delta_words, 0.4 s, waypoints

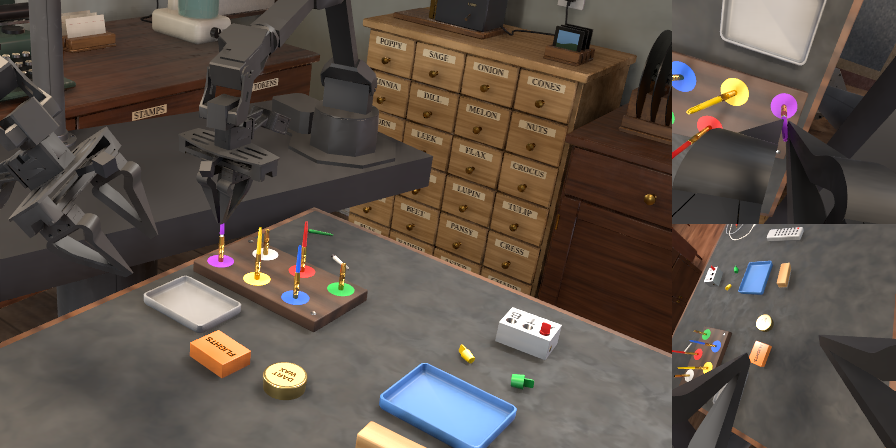R -163 396 747, 64 77 1, -17 15 -97, 66. L -108 505 1078, 0 100 0, -81 0 58, 4. Camera 597, 4 42 90, 100 -10 0

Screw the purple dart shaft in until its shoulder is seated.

R right 0 tipaway 0 L right 1 near 1 cw 46 close 4
